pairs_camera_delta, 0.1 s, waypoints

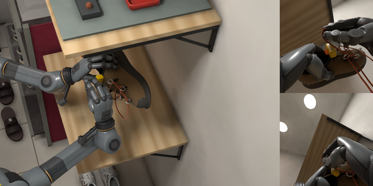R -168 -34 1523, -44 -88 16, 36 -33 -87, 1, tips 17 37 123, 24 54 125, 6 54 124, -14 42 56. L -100 -73 1601, 97 9 23, -23 63 74, 58, tips 17 -9 124, 27 -81 125, 6 -85 125, -16 -88 121. Camera 1558, 5 -59 -81

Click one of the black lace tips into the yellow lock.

R: position x=+3 y=-2 z=+2 rotation rx=+0.2 ry=+0.2 rz=+0.1 grip=-1 thumb thumb_x=+4 thumb_y=+27 thumb_z=-12 index index_x=-1 index_y=-17 index_z=-7 middle middle_x=+0 middle_y=-13 middle_z=-7 ring ring_x=+0 ring_y=+0 ring_z=+1 | L: position x=-1 y=+0 z=-1 rotation rx=-0.1 ry=+0.3 rz=-0.2 grip=-14 thumb thumb_x=+6 thumb_y=-51 thumb_z=-17 index index_x=+0 index_y=+28 index_z=-6 middle middle_x=+0 middle_y=+15 middle_z=-2 ring ring_x=-5 ring_y=+7 ring_z=+0
